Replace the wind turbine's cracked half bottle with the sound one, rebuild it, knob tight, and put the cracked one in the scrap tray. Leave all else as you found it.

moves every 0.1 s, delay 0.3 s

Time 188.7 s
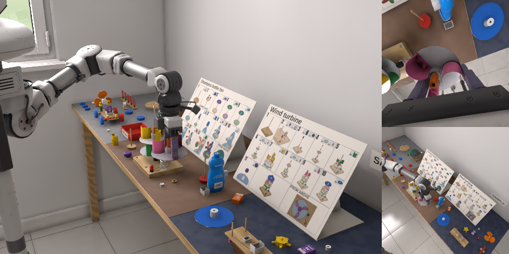C521 R480637551501600499535499406068e407574607

R494475527500491500500
R493476528500491500500
R493476529500491500500
R493476529500491500500
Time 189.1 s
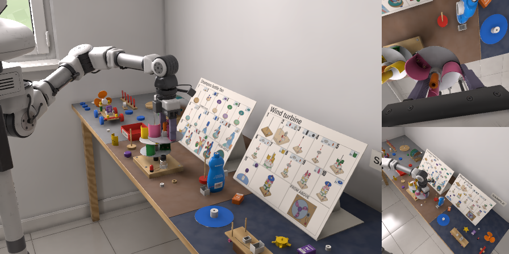C521 R477627562501600499547498412068e399574611

R493477529500491500500
R492478529499490500500
R492479530499490500500
R492479530500490500500
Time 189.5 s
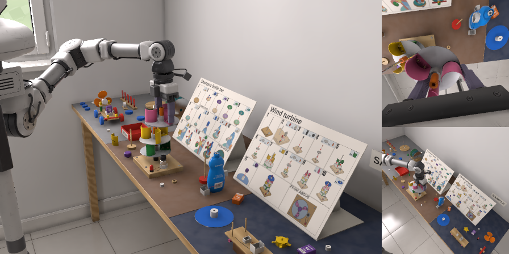C521 R475617574501600499558498418068e391570612

R492482531500490500500
R492485532500490500500
R493490531500490500500
R493497527500491500500
